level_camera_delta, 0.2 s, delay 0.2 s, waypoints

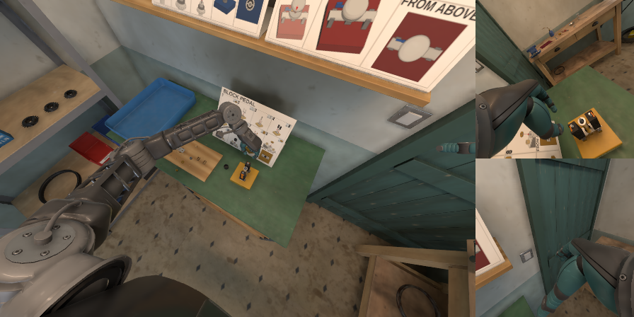R 415 233 134, 0 82 57, 100 0 -1, 96, tips 15 -12 123, 21 106 124, 4 106 125, -13 107 122. L 55 640 333, 0 100 -5, -88 2 48, 15, tips 15 -26 124, 15 -68 126, 7 -43 74, -10 -40 66. Base. Head 31 64. Camera 845, 0 90 44, 100 0 0

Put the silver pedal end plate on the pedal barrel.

R500500500499498500500 L408525531501461501507t500504501i500495500m500500500r500500499 B500499500
